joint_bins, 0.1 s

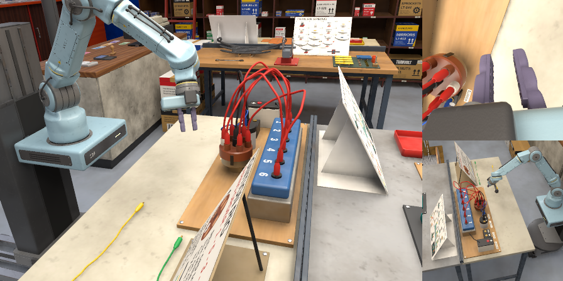R joints 24 33 21 95 -64 54 71, 628 -165 199, 24 -41 -88, -86 -51 0, 22. Torso joints 437. Base. Camera 943 -998 575, -27 86 -43, 96 29 -3

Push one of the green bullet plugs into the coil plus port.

133 136 125 117 132 130 121 77 128 128 128 128
